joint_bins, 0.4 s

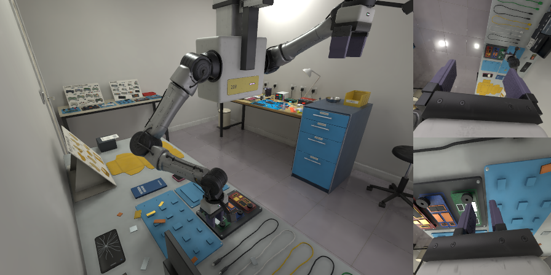R joints -11 42 -16 109 35 -84 19, 315 -360 867, 0 0 -100, 9 -100 0, 29. L joints 117 6 -92 76 116 -97 71, 508 -52 1435, 0 0 -100, 0 -100 0, 94. Torso joints 528. Base. Camera 751 -704 1449, -74 54 -40, 59 80 -2

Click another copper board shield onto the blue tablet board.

151 145 136 76 161 145 73 80 128 128 128 128 128 128 128 255 128 128 128 128
